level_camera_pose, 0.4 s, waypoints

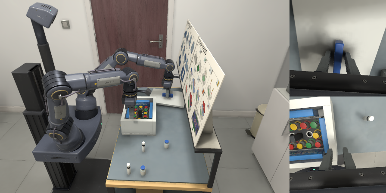R -76 619 827, 1 100 0, -6 0 -100, 24. L 150 728 1202, 0 100 0, -27 0 -96, 33. Base. Camera 774, -1 52 85, 100 2 0
R481655457501600500494500400024 L538682551500600500473500404033 B500500500

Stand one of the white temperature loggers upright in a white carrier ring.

R480664420501600500494500400024 L538682550500600500473500404033
